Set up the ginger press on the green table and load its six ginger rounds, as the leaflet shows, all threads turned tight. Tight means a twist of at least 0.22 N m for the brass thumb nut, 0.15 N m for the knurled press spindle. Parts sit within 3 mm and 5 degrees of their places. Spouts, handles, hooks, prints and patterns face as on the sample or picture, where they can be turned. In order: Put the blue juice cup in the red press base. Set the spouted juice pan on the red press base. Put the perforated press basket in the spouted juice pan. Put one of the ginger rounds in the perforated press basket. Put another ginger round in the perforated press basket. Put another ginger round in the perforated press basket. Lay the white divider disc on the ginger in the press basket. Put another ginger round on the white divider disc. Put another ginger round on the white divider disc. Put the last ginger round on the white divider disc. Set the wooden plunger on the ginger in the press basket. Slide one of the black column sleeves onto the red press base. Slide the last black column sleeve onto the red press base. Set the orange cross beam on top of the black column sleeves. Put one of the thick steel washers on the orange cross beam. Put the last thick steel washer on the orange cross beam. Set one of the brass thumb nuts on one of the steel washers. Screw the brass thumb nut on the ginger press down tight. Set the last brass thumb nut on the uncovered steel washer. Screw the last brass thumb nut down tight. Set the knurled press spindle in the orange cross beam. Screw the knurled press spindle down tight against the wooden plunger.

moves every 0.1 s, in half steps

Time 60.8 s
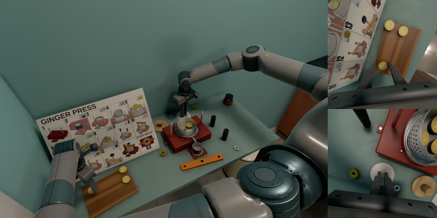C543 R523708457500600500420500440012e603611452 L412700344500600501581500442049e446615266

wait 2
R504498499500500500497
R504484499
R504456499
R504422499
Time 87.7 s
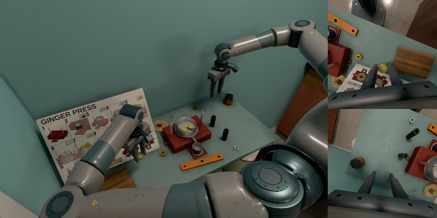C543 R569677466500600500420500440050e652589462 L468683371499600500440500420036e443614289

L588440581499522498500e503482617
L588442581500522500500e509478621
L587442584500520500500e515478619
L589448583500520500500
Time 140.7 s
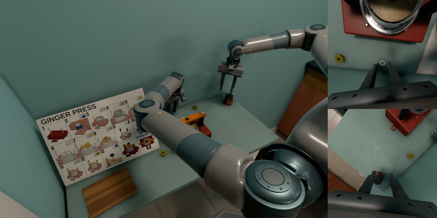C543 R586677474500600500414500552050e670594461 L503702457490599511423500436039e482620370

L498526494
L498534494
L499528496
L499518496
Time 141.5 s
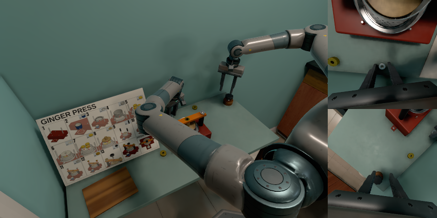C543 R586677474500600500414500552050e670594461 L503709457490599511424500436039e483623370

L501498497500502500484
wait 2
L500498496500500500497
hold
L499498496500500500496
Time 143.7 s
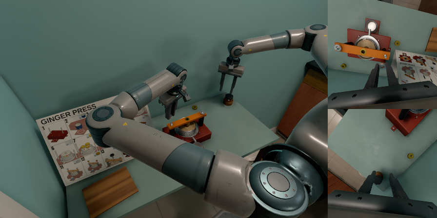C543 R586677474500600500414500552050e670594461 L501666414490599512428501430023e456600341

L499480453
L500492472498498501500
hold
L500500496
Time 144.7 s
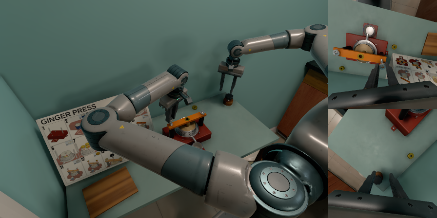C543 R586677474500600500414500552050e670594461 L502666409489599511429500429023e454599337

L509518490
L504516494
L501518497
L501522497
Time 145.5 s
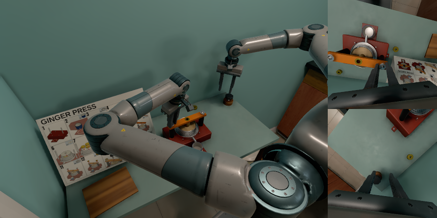C543 R584676474501600501412500547050e667593461 L503674408489599511429500429023e454604337

R434518496506464498500
R425532495506462498500
R423536496506460500496 L501496497
R424536498508460499500 L500472496
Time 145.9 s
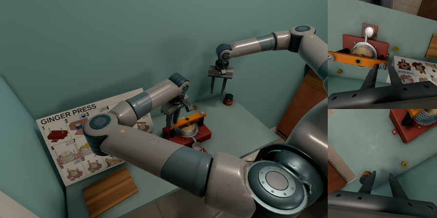C543 R571681474501600504403500526046e654596463 L502674408489599511429500429035e454604337

R426536497508460499500 L499448492500496500500
R425536495509460501500 L486446475499482498500
R425534495507460501500e422518494 L474464456496468495500
R423536496507460501500 L464486441496458495500
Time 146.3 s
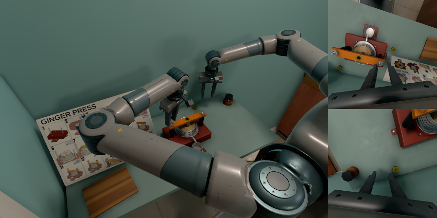C543 R558688474500600509400500500046e640599463 L500666404490599509436500423035e452600333

R424536498507462501500 L460500436496456495511
R432540497508462503500 L460518438496456495500
R443544497508462503500 L465532445495456493500
R465544499507470501500 L475548454497454493500
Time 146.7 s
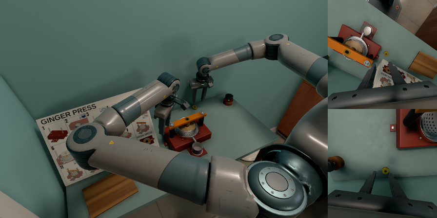C543 R545695474497599512403500476046e629604461 L493669394491600504460500409046e448602323

R480538499505482502500 L484558465498454494500
R494528500503492501500 L491566478498456494500
R499514498 L497570486498456494500
R502504499 L500574494500456494500
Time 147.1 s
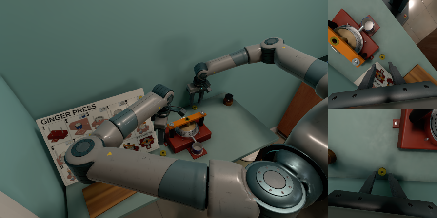C543 R542701474496599514405500468046e626607460 L490680389495600501487500401046e447609318

R504500499 L502574495500454494500e502540495
L503574497502456495500
L504572499502458495500
L504562499502466495500
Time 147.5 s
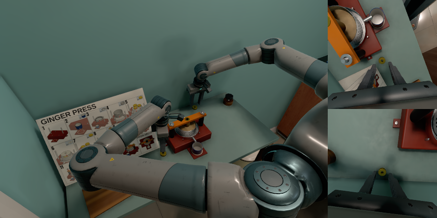C543 R542701474496599514405500468046e626607460 L490694389498600500515500401046e447616317

L504552499500476496500
L502534499
L502518499
hold
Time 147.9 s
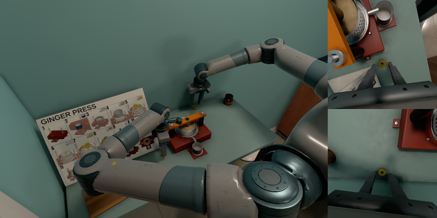C543 R542701474496599514405500468046e626607460 L490702389501600500525500403046e448621316

hold
hold
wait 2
L504498500
R504500500
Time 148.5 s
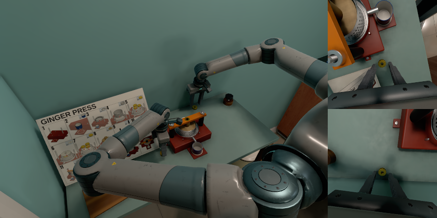C543 R542701474496599514405500468046e626607460 L490702389501600500525500403046e448621316

L506496500
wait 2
L502498499
hold
R502504499
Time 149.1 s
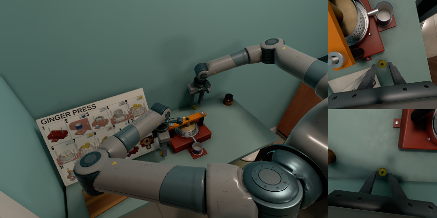C543 R542701474496599514405500468046e626608460 L491702389500600500525500403046e448621316

R502520499
R502532499
R502534499
R500526500
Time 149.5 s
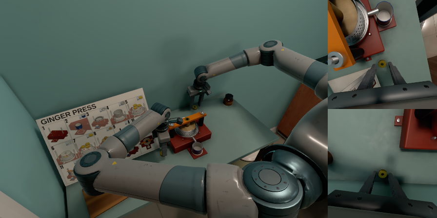C543 R542706475496599514405500468046e626610460 L491702389500600500525500403046e448621316

R499516498
R501508497
hold
hold
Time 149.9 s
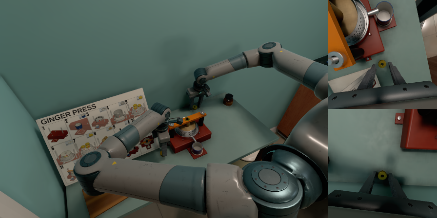C543 R542709475496599514405500468046e625612460 L491702389500600500525500403046e448621316

R502498499501498502484
hold
R504498499500500500500
R504498499500500500496
hold
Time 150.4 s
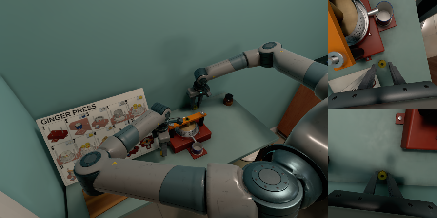C543 R542709475495599514405500468032e626612460 L491702389500600500525500403046e448621316

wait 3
R501496497
R501476497500494500500
R501450493500488500500
R500420478500476500500
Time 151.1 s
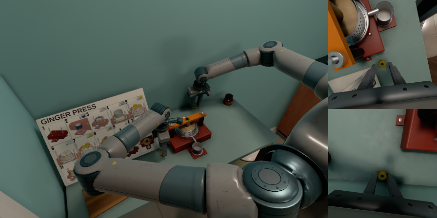C543 R542705474495599514407500464032e626610460 L491702389501600500525500403046e448621316

R501404459500468500500
R500402435498462501500e513438506
R502410418500460500500
R500416408499458498500
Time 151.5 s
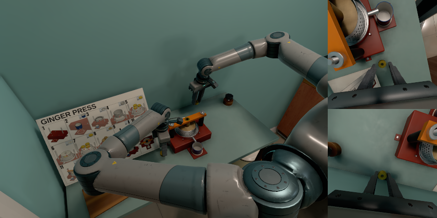C543 R542689465491599513417500445032e630599461 L491702389500600500525500403046e448621316

R501420405499458498500
R499418406497458499500
R500420403497458499500
R501422405498458501500
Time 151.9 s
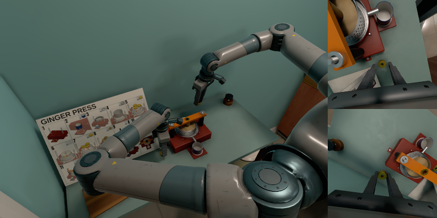C543 R541674448489599510434500425032e630590461 L491702389501600500525500403046e448621316

R501426409500460500500
R500436418500460500500
R500450429499460498500
R501480448497468499500
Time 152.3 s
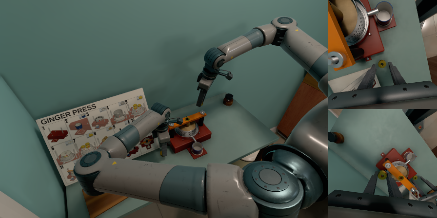C543 R541663433487599507455500411032e628583460 L491702389501600500525500403046e448621317

R501506465498480501500
R504518483498490501500
R503514492
hold
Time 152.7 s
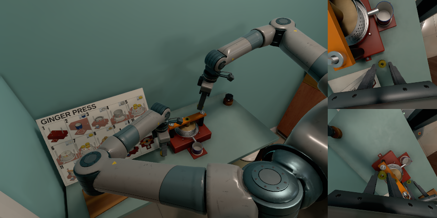C543 R540664428486599505464499407032e627585460 L491702389501600500525500403046e448621317

hold
hold
R514508492
R523518489
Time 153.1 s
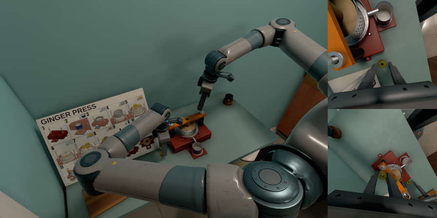C543 R541665428486599505464499407032e627585460 L491702389501600500525500403046e448621317

R524522490503500501500e510510504
R515518494e503504501
R507514497500500500500
R503514497
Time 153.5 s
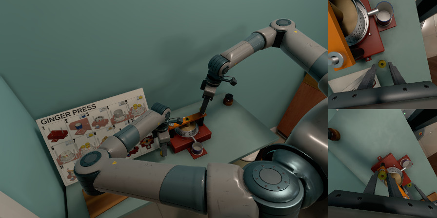C543 R544669427486599506464500407032e628586460 L491702389500600500525500403046e448621316

R502510499
R502508499
hold
hold
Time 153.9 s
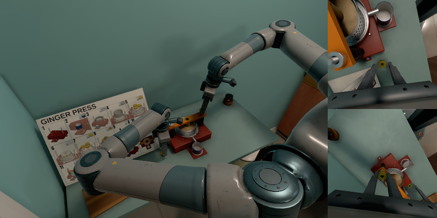C543 R544670427486599505464500407030e628587460 L491702389500600500525500403046e448621317

hold
R502498499500500500496
R502498499500500500509
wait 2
R502498499500500500510
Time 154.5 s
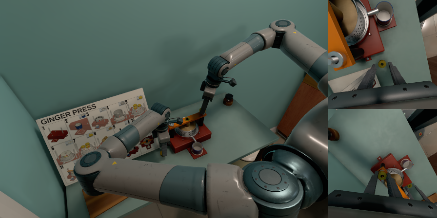C543 R544670427486599505464500407040e628587460 L491702389501600500525500403046e448621317

R501500497
R500502496
R500502496498500494500
R503500497495500487500
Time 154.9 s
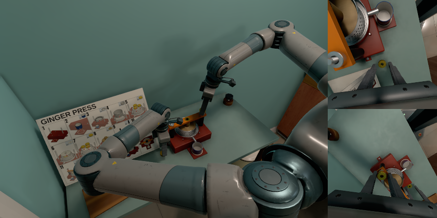C543 R544671427488599504464500407040e627587460 L491702389500600500525500403046e448621317

R504498499493500481500
R502496499492500480500
R501496497495500483500
hold
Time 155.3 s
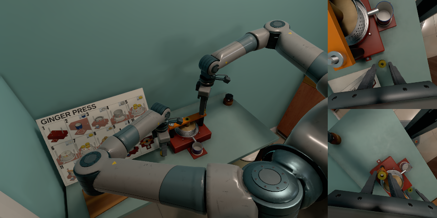C543 R543671427500600500464500407040e622587459 L491702389500600500525500403046e448621317

hold
R504498500
hold
hold
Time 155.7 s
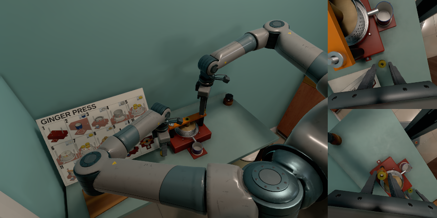C543 R544670427500600500464500407040e621587458 L491702389500600500525500403046e448621317

hold
hold
R504500500
R504500500
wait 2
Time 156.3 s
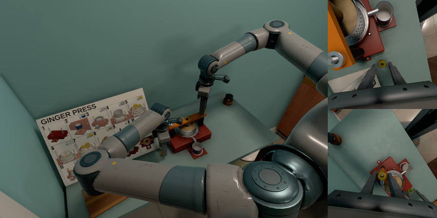C543 R544671427500600500464500407040e621587458 L491702389501600500525500403046e448621317

R502498499500486500500
R502498499500480500500
R502498499500520500500
R504498499501576502489
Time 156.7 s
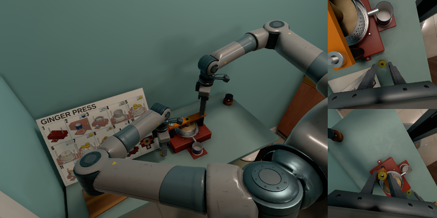C543 R544671427500600500467500406040e621587458 L491702389501600500525500403046e448621317

R504498499501616502500e500496500
R504498499500628500500
R504498499498630501497e497488497
R504498499498632501500
